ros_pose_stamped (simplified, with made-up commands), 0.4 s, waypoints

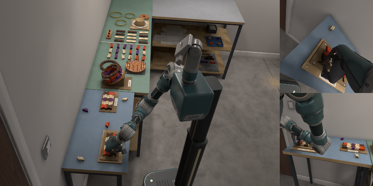R 443 29 43, -20 -12 -97, 96 -22 -17, 7, tips 18 31 107, 18 61 108, 7 45 62, -10 42 56, -22 42 51. Base. Camera 570 1023 1433, -18 -72 -67, -98 20 5
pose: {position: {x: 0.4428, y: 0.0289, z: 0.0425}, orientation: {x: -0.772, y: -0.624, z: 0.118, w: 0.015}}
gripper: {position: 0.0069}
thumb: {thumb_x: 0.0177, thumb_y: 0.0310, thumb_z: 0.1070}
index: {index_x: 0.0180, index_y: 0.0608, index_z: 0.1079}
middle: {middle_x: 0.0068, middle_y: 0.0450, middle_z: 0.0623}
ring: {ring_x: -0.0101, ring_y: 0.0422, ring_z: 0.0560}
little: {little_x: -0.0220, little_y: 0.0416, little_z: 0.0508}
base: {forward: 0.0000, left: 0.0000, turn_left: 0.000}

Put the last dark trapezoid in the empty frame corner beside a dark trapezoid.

pose: {position: {x: 0.4461, y: 0.0268, z: 0.0349}, orientation: {x: -0.774, y: -0.621, z: 0.122, w: 0.029}}
gripper: {position: 0.0000}
thumb: {thumb_x: 0.0172, thumb_y: 0.0362, thumb_z: 0.1045}
index: {index_x: 0.0192, index_y: 0.0539, index_z: 0.1045}
middle: {middle_x: 0.0068, middle_y: 0.0446, middle_z: 0.0626}
ring: {ring_x: -0.0106, ring_y: 0.0417, ring_z: 0.0566}
little: {little_x: -0.0216, little_y: 0.0417, little_z: 0.0510}
base: {forward: -0.0001, left: 0.0001, turn_left: 0.000}
